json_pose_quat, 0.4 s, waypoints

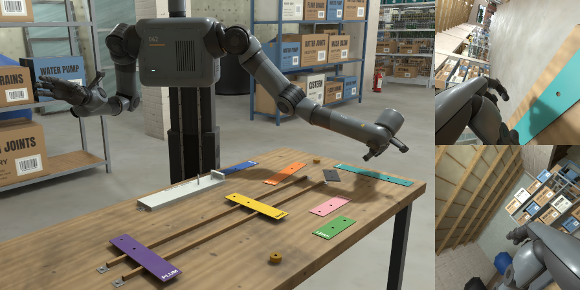R 473 -230 364, 86 51 6, 45 -81 36, 96, tips 17 -13 122, 29 106 123, 6 107 125, -18 107 121. L 63 708 65, -32 -44 -84, 87 -49 -8, 36, tips 17 -10 113, 27 -82 114, 6 -44 75, -13 -40 66. Base. Camera 1511 457 525, -94 -20 -28, -21 98 -2
{"right": {"position": [0.473, -0.230, 0.364], "rotation": [0.059, -0.617, -0.299, -0.726], "gripper": 0.096, "thumb": [0.017, -0.013, 0.122], "index": [0.029, 0.106, 0.123], "middle": [0.006, 0.107, 0.125], "ring": [-0.018, 0.107, 0.121]}, "left": {"position": [0.063, 0.708, 0.065], "rotation": [0.112, 0.821, 0.494, -0.264], "gripper": 0.036, "thumb": [0.017, -0.010, 0.113], "index": [0.027, -0.082, 0.114], "middle": [0.006, -0.044, 0.075], "ring": [-0.013, -0.040, 0.066]}, "base": [0.000, 0.000, 0.000]}

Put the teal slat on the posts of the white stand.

{"left": {"position": [0.071, 0.708, 0.007], "rotation": [0.111, 0.826, 0.486, -0.262]}}
